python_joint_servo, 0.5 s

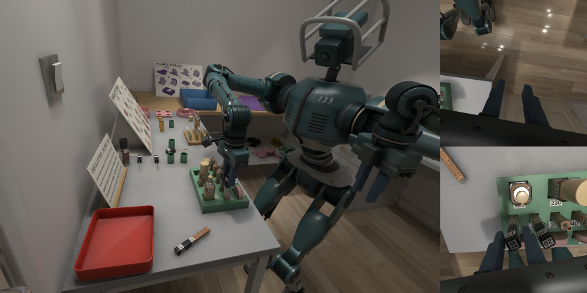R joints 101 10 -103 87 102 -79 -99, 448 18 909, 0 0 -100, -11 -99 0, 28. L joints 103 81 -76 127 109 -110 29, 310 330 1034, 0 0 -100, 35 94 0, 28. Torso joints 338. Base. Camera 829 479 1305, -53 -73 -43, -84 54 11
right.servo_j([1.769, 0.171, -1.806, 1.525, 1.782, -1.384, -1.722])
right.gripper.move(0.028)
left.servo_j([1.801, 1.415, -1.324, 2.218, 1.902, -1.916, 0.513])
left.gripper.move(0.028)
torso.move(0.338)
base.move(0.000, 0.000, 0.000)

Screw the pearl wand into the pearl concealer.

right.servo_j([1.762, 0.171, -1.797, 1.523, 1.776, -1.393, -1.821])
right.gripper.move(0.013)
